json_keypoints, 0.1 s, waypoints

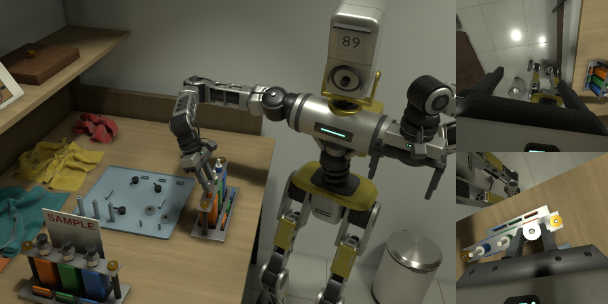R 333 -293 180, -9 42 -90, 98 20 0, 32. L 369 236 443, 0 0 -100, 0 -100 0, 110. Base. Camera 1176 293 977, -71 -44 -55, -54 84 4
{"right": {"points": [343.0, -342.9, 288.9, 307.1, -298.1, 180.3, 358.3, -287.6, 180.3]}, "left": {"points": [369.4, 235.9, 563.3, 369.5, 170.8, 443.4, 369.5, 300.8, 443.3]}, "base": [0.0, 0.0, 0.000]}

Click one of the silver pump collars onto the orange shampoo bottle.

{"right": {"points": [343.9, -343.9, 287.1, 310.8, -299.4, 178.2, 356.0, -290.2, 178.0]}, "left": {"points": [369.5, 236.1, 563.4, 369.7, 171.0, 443.4, 369.6, 301.0, 443.4]}}
